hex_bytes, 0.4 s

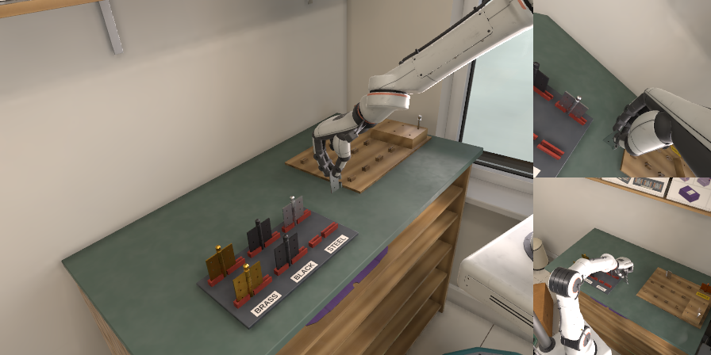R 125 536 907, 1 99 14, -70 -9 71, 0, tips 21 58 176, 33 77 178, 8 76 178, -14 60 79, -31 59 72. Base. Camera 671, -6 51 86, 99 11 0

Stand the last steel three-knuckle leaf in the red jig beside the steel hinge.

C816577857F37CF7EAFFF800800800800800800800800800800800800800800800800800800
